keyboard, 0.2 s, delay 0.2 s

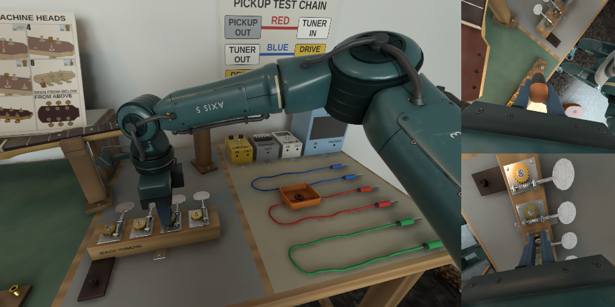R -132 313 296, 0 100 0, -22 0 98, 11. L -420 113 166, 23 97 5, 59 -9 -80, 28. Base. Camera 375, 0 49 87, 100 0 0

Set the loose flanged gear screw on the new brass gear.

R> z15 L> x28
